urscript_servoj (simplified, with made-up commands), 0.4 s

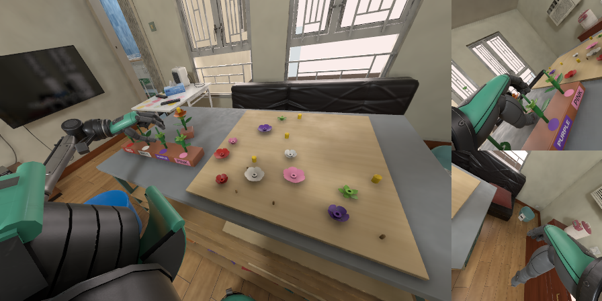R joints 122 73 -65 108 87 -99 34, 482 -323 1134, 0 0 -100, 100 0 0, 96, tips 15 -12 123, 21 106 124, 4 106 125, -13 107 122, -28 104 102. L joints 135 137 -97 92 138 -74 -73, 295 605 960, 62 -20 -76, -69 33 -64, 50, tips 15 -14 124, 24 -79 126, 6 -79 125, -10 -40 66, -21 -39 59. Torso joints 163. Base. Head 45 30. Camera 166 64 1214, 48 61 -62, 69 -71 -16
right: servoj([2.1359, 1.2749, -1.1418, 1.8836, 1.5241, -1.7200, 0.5860])
right: rq_move(0)
right: set_thumb([0.015, -0.012, 0.123])
right: set_index([0.021, 0.106, 0.124])
right: set_middle([0.004, 0.106, 0.125])
right: set_ring([-0.013, 0.107, 0.122])
right: set_little([-0.028, 0.104, 0.102])
left: servoj([2.3613, 2.3977, -1.6880, 1.6045, 2.4122, -1.2909, -1.2808])
left: rq_move(123)
left: set_thumb([0.015, -0.014, 0.124])
left: set_index([0.024, -0.079, 0.126])
left: set_middle([0.006, -0.079, 0.125])
left: set_ring([-0.010, -0.040, 0.066])
left: set_little([-0.021, -0.039, 0.059])
set_torso([0.163])
set_base([0.000, 0.000, 0.0000])
set_head([0.7839, 0.5181])

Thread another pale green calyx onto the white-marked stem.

left: servoj([2.3001, 2.3357, -1.5540, 1.6333, 2.4070, -1.2747, -1.1373])
left: rq_move(124)
set_base([0.000, 0.000, -0.0002])
